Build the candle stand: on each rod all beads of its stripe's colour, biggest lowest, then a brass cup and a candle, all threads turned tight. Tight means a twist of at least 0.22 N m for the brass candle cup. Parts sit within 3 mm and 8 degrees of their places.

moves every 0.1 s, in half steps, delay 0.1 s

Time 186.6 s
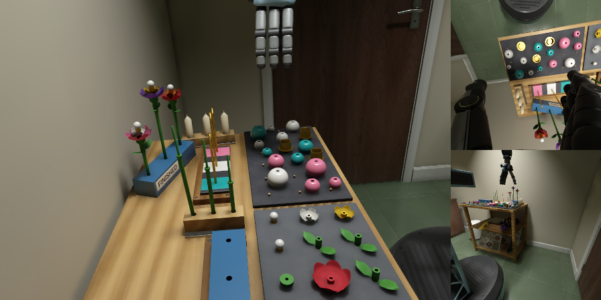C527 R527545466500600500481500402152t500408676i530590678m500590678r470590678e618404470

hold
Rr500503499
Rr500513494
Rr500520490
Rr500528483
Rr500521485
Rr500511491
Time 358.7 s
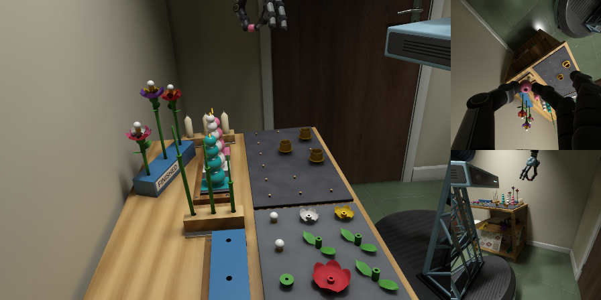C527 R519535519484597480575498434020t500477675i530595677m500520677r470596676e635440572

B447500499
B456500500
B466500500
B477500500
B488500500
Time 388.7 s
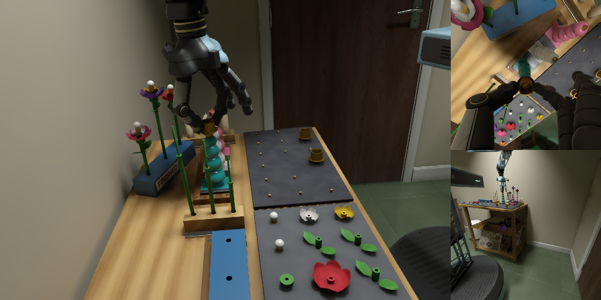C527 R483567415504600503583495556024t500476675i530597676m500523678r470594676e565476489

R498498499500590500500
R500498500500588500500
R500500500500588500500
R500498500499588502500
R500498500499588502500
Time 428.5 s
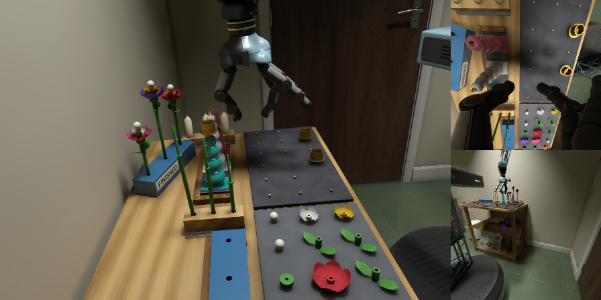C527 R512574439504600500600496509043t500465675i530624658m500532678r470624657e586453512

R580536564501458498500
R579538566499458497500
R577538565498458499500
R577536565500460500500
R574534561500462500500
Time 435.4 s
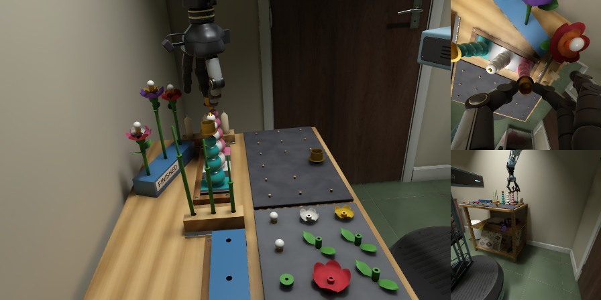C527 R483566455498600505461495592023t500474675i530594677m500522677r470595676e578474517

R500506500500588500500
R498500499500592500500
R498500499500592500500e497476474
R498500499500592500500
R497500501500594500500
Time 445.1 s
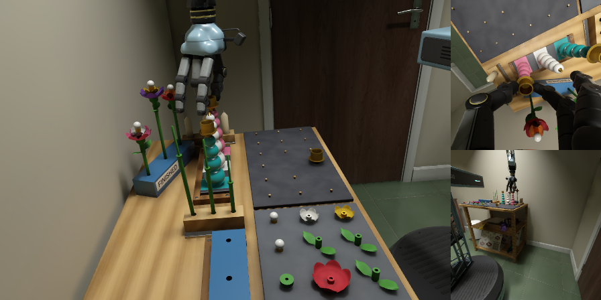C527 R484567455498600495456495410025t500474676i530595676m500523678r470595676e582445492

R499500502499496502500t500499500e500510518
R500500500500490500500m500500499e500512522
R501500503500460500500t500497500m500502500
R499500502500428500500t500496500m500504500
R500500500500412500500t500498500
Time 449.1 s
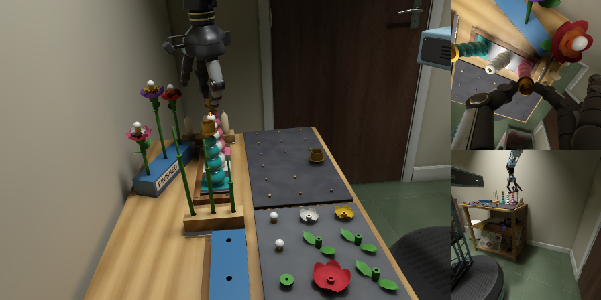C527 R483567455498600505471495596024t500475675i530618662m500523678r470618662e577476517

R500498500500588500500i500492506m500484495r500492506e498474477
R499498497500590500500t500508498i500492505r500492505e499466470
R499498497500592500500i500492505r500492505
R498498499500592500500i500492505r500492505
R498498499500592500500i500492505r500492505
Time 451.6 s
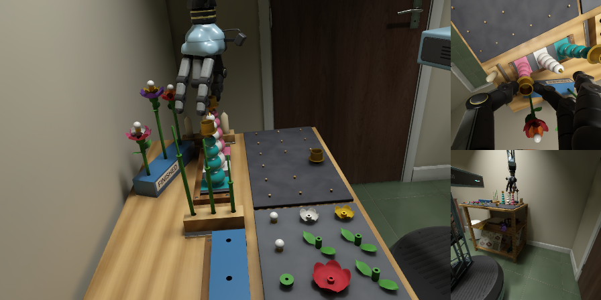C527 R483567455498600495456494411024t500475676i530600675m500523678r470600675e582445493

Rt500505498m500490497
Rt500501500m500498500e499506511
R498500504500496500500t500499500m500501500
Re500510518
R499500502t500499500m500501500
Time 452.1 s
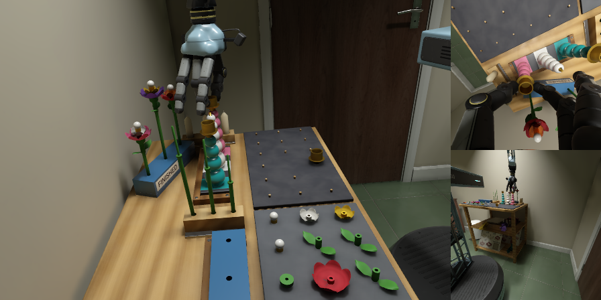C527 R483567455498600495457494410028t500473676i530600675m500525679r470600675e582447495

R502500501500492500500
R501498498500460500500t500496500m500504500
R500500500500426500500
R499500502500410500500
R499500502500408500500t500499500i500511493r500511493
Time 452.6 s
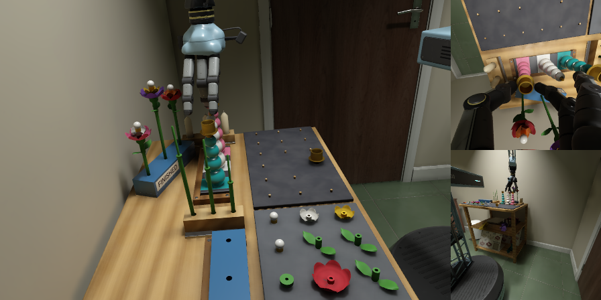C527 R483567456500600494500494400035t500470676i530600675m500529679r470599675e581452500

R498500499500412500500i500518488m500500499r500518488
R500500500500418500500i500519487r500519487e493524514
R498500499499424502500i500514489r500514489
R501498498499424502500i500509493r500509493
R500500500502416501500e494520508
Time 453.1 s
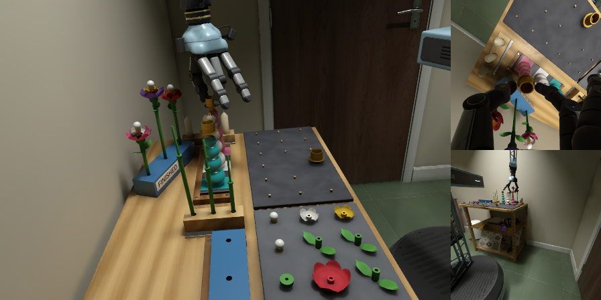C527 R483567455504600495568494427035t500470676i530622660m500528678r470622660e579459505

R498500499502410501500i500503498r500503498
R500500496500408500500
R500500500500408500500
R500500500500408500500i500501498r500501499
R502500496500408500500i500502498
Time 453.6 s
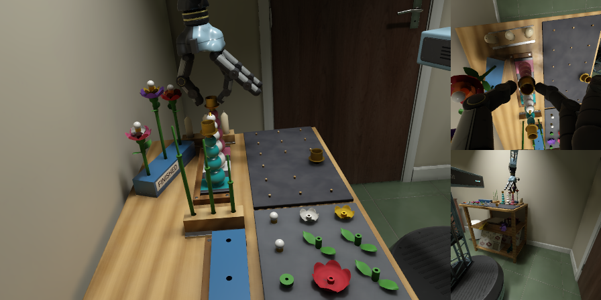C527 R483567455505600500600495502035t500470676i530623659m500528678r470623658e577465508

R502500496500408500500i500503497r500502498
R503500499501408503500i500503497
R501498498501408503500i500504496
R503500499500410500500
R501500498500410500500i500503497
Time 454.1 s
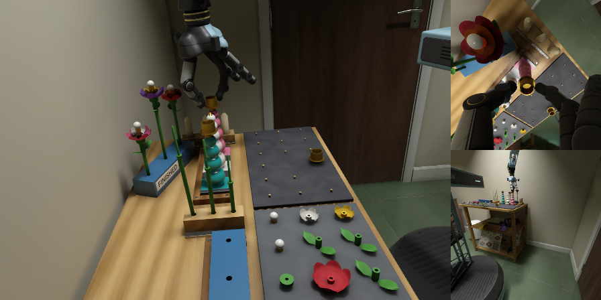C527 R483567455503600504565495576035t500470676i530621660m500529678r470623659e576470512

R501500498500408500500
R504500500500410500500
R504500500500412500500i500503497
R502500501500412500500
R503498499500412500500i500503497
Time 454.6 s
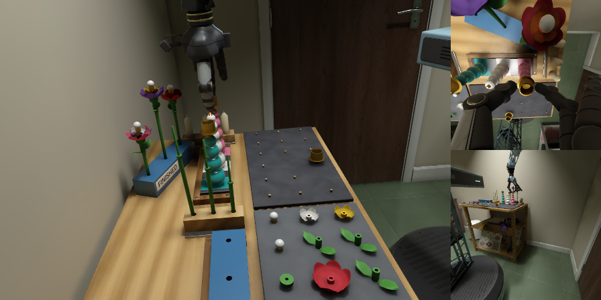C527 R483567455499600505488495599035t500470676i530619662m500529678r470623659e577475516

R502500501500424500500i500503497
R501500503499458502500i500503497
Ri500503497
R501498498500500500500i500503497
hold
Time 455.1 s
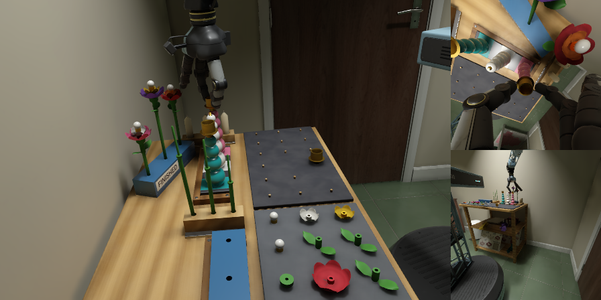C527 R483567455497600504454495589035t500470676i530616664m500529678r470623659e578477519

Ri500505496
Rt500503500i500509492m500498500r500502498
Rt500507500m500494500
R501498498500502500500t500510500m500491500
Rt500505500m500490500
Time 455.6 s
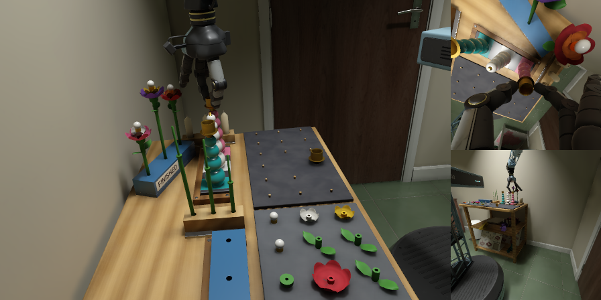C527 R483567455498600504455495589026t500474676i530620661m500525678r470622660e578477519

R500500500500502500500t500501499m500498499
R500500500500502500500t500504498i500503497m500492497r500501499
R500500500500516500500t500508497i500499501m500487495r500497503
R500498500500548500500t500510497i500495504m500485495r500493506
R500498500500574500500t500511497i500493505m500485495r500491507
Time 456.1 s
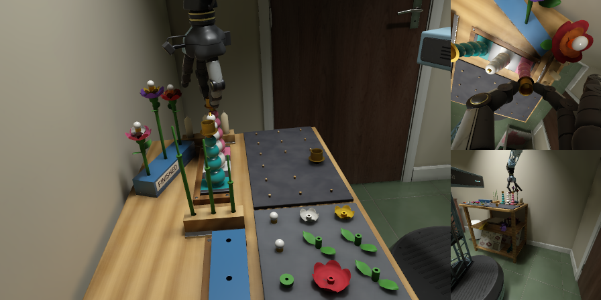C527 R483567455498600505470495595024t500475676i530618663m500523678r470619662e577476517

R500498500500586500500i500493505r500492506
R500498500500590500500i500492505r500494505e497470474
R500498500500590500500t500509497i500492505r500495503
R498498499500590500500i500492505e499472475
R498498499500592500500i500492504
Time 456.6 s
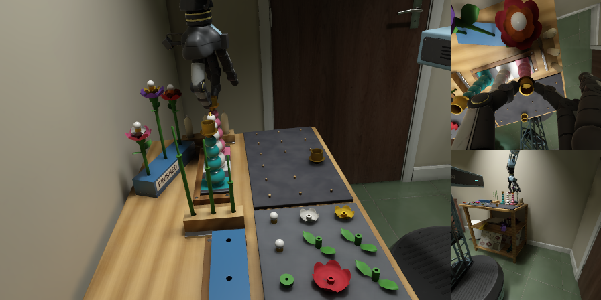C527 R483567455502600504548495587024t500476676i530606671m500524678r470605672e577469512

R500498500500592500500
R500500500500592500500i500495502
R500498500500592500500i500495502
R498498499500592500500
R498498499500592500500
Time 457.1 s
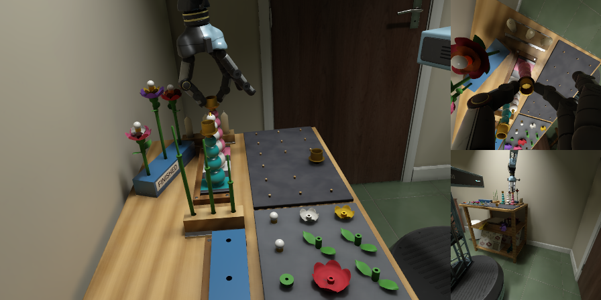C527 R483567455505600501597495522024t500477676i530597675m500524678r470602674e577464507

R500498500500592500500
R500498500499592502500
R500498500499592502500
R500498500500592500500
R498500499498592499500e508472479
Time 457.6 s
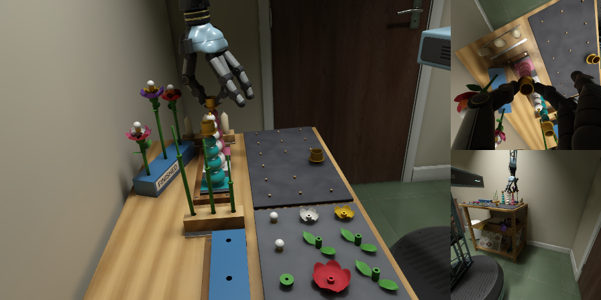C527 R483567456504600497581495441024t500476676i530596675m500524678r470602674e579458504

R500498500498592499500
R501498498500594500500
R501500498500594500500
R501500498500592500500
R502498501500592500500
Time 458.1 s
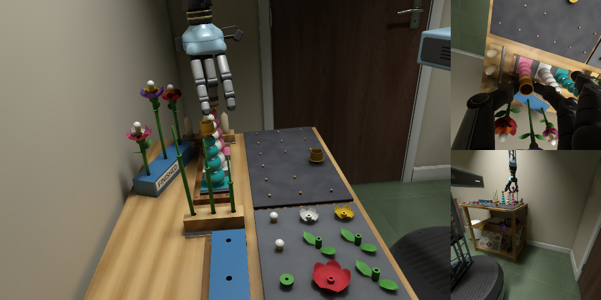C527 R483567455501600494509494401024t500476676i530596675m500524678r470602674e581450498

R502500501500592500500
R502498501500580500500
R500498500500546500500
R499500502500516500500
hold
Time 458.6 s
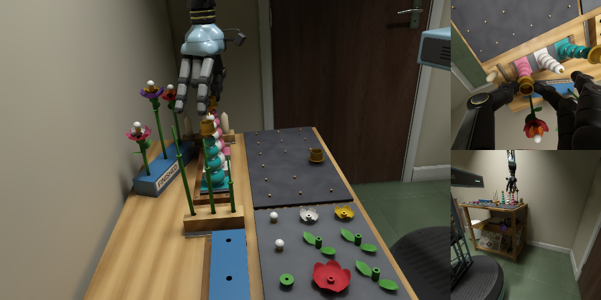C527 R483567455498600495455494411024t500476676i530596675m500524678r470602674e582445492

hold
Rt500506498m500489496r500504498
R499500502502496501500t500501499m500497499r500501499e503502508
Rt500499500m500501500r500499500e502506514
R499500502500496500500r500499501
Rt500499500m500501500
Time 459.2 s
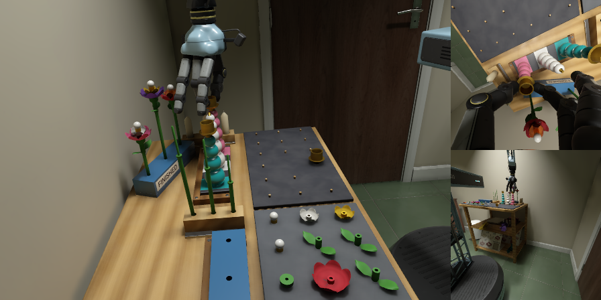C527 R483567455498600495456495410026t500474676i530596675m500525678r470602674e582446494

R500500500500492500500m500501500
R502500501500460500500t500496500i500505498m500504500r500503498
R502500501500428500500t500495500r500504498
R500500500500410500500i500506497r500505497
R498500499500408500500t500498500i500514492m500501500r500511492
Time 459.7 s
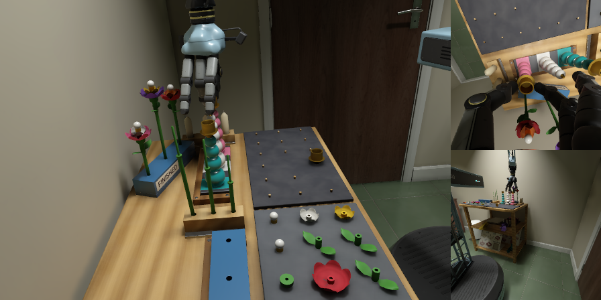C527 R483567456500600495491495401034t500470676i530600674m500528678r470606672e581451499

R498500499500410500500i500516490r500507495
R498500499499418502500i500516489r500513490
R500500500499424502500i500512491r500510492e495518511
R500500500500424500500i500509493r500508494
R499500497500416500500r500505496
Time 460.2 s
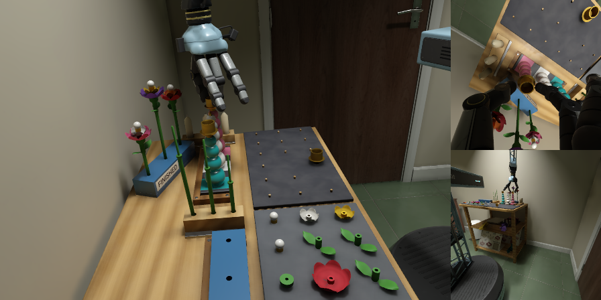C527 R483567456503600495563495422036t500469676i530621660m500529678r470616665e579458504

R498500499500410500500i500502498r500505496
R500498500502408501500r500505496
R501500498502408501500r500505495
R502500496500408500500i500503497
R501500498500408500500r500504496
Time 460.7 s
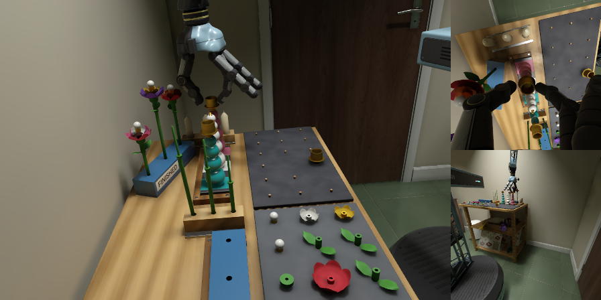C527 R483567455505600500600495494036t500469676i530622660m500529678r470621660e577465508

R501498498500410500500r500503497
R502500496500410500500r500503497
R501500498499408502500
R503500499500408500500r500503497
R503500499500408500500r500503497
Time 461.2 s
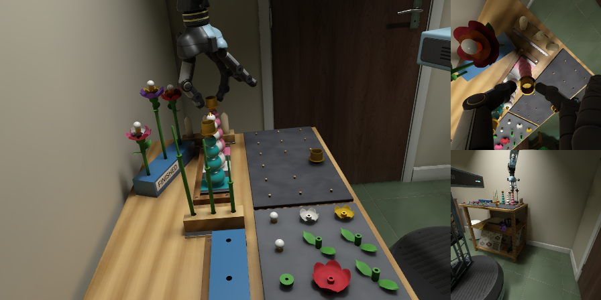C527 R483567455504600503571495570036t500469676i530622659m500529678r470618662e576470512

R501500498500408500500r500503497e503508513
R503500499499410502500r500503497
R504498500499412502500
R504500502500412500500r500505496
R502500501502412501500r500506495
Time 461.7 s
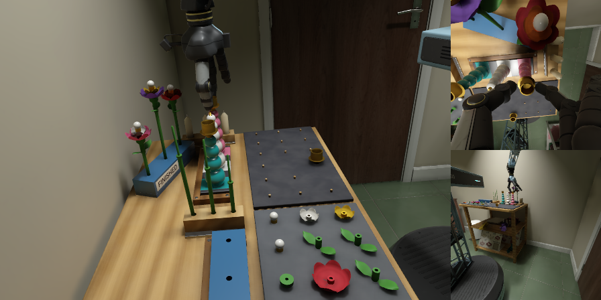C527 R483567455500600505496495600036t500469676i530622659m500529678r470615665e577474516

R501500498500426500500
R502500501500458500500r500505496
Rr500505496
Rr500505496
R501498498r500503497
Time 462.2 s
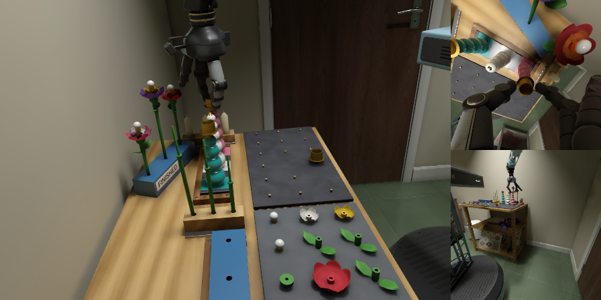C527 R483567455498600505454495589036t500469676i530622659m500529678r470622660e578476518

hold
hold
hold
hold
R503498499t500504500i500502498m500496500
Rt500507500m500493500
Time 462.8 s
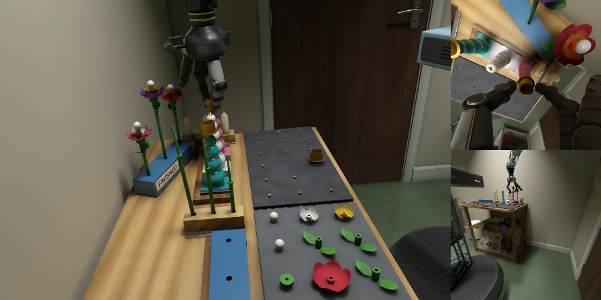C527 R483567455498600505455495589035t500470676i530622659m500528678r470624657e578475518

R500498500500502500500t500510500m500490500
Rt500506500i500503497m500499500
R501498498500502500500t500501500m500497499
R500500500500508500500t500504498i500502498m500491497r500498502
R500500500500538500500t500507497i500499501m500485495r500493506
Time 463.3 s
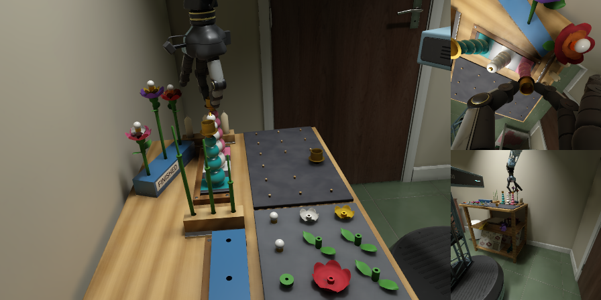C527 R483567455498600505457495590026t500475676i530621661m500525679r470624657e578475518

R500500500500568500500t500510496i500495504m500482494
R500498500500584500500i500492506r500492506
R498498499500588500500i500492506r500492506e500476478
R498498499500590500500i500492506r500492506
R500498500500592500500i500492505r500492505e499474475
